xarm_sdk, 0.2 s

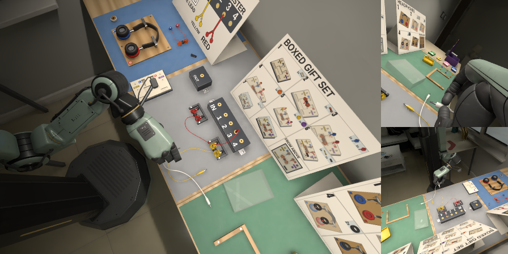R 401 -329 937, 0 -36 -93, -21 -91 35, 0, tips 23 42 129, 25 64 131, 8 54 76, -14 51 68. Camera 367 -433 1532, 22 19 -96, 67 -75 0
arm.set_servo_cartesian([401.5, -329.3, 937.1, 159.6, -4.0, -11.3])
arm.set_gripper_position(0)
arm.move_thumb(22.6, 42.5, 128.7)
arm.move_index(24.8, 64.4, 131.1)
arm.move_middle(8.3, 53.7, 75.9)
arm.move_ring(-13.5, 51.4, 67.5)

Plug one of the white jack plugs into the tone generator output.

arm.set_servo_cartesian([414.3, -301.8, 942.4, 158.6, 0.8, -3.5])
arm.move_thumb(23.1, 48.7, 126.0)
arm.move_index(25.9, 57.9, 127.4)
arm.move_middle(8.2, 53.7, 75.9)
arm.move_ring(-13.6, 51.6, 67.8)
